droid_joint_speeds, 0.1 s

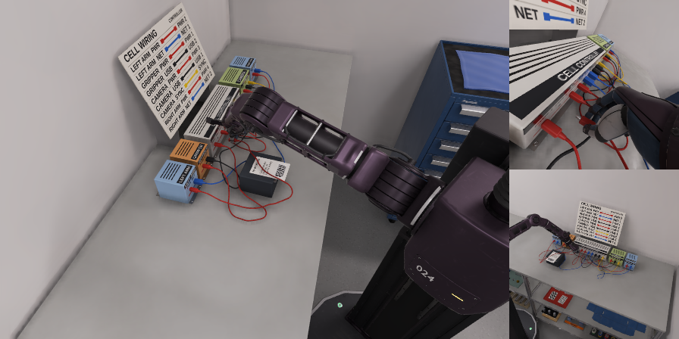R joints 132 69 110 69 -11 16 -94, 17 -743 56, 10 -15 -98, -85 -53 0, 7, tips 13 29 104, 21 48 106, 6 49 105, -9 36 47, -18 35 43. Torso joints 685. Base. Camera 548 -50 831, -46 -50 -73, -74 68 0

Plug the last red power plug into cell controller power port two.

[0.00, 0.00, 0.00, 0.00, 0.00, 0.00, 0.00, 1.00, 0.000, 0.000, 0.000, 0.000, 0.000, 0.000, 0.000, 0.000, 0.000, 0.000, 0.000, 0.000, 0.000, 0.000, 0.000, 0.000, 0.000, 0.000, 0.00]
